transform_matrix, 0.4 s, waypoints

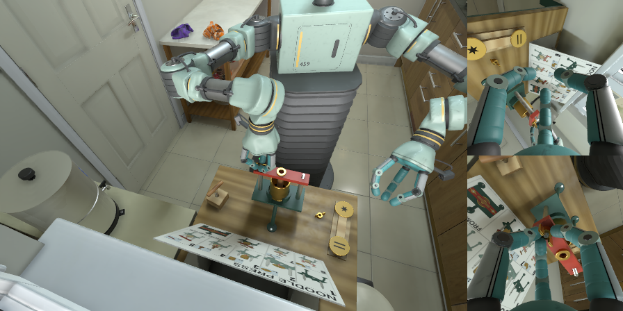R 507 -203 239, 1 -1 -100, -22 98 -1, 13, tips 0 -14 145, 16 9 146, -11 -2 142. L 589 118 219, 59 -50 -64, 81 41 42, 31, tips 0 24 147, 21 -12 147, -21 -11 146. Base. Camera 904 -208 774, -62 -11 -77, -7 99 -8
right matrix: -0.975 -0.222 0.011 0.507 -0.222 0.975 -0.006 -0.203 -0.010 -0.008 -1.000 0.239; gripper: 0.013; thumb: 0.000 -0.014 0.145; index: 0.016 0.009 0.146; middle: -0.011 -0.002 0.142
left matrix: -0.054 0.808 0.586 0.589 0.766 0.410 -0.495 0.118 -0.641 0.422 -0.641 0.219; gripper: 0.031; thumb: 0.000 0.024 0.147; index: 0.021 -0.012 0.147; middle: -0.021 -0.011 0.146
base: 0.000 0.000 0.000

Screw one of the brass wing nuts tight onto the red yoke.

right matrix: -0.973 -0.229 0.003 0.505 -0.229 0.973 -0.001 -0.201 -0.002 -0.002 -1.000 0.239; gripper: 0.028; thumb: 0.000 -0.025 0.146; index: 0.023 0.012 0.146; middle: -0.020 0.009 0.144
left matrix: -0.054 0.808 0.587 0.588 0.766 0.410 -0.495 0.118 -0.641 0.423 -0.641 0.220; gripper: 0.032; thumb: 0.000 0.023 0.146; middle: -0.020 -0.011 0.147
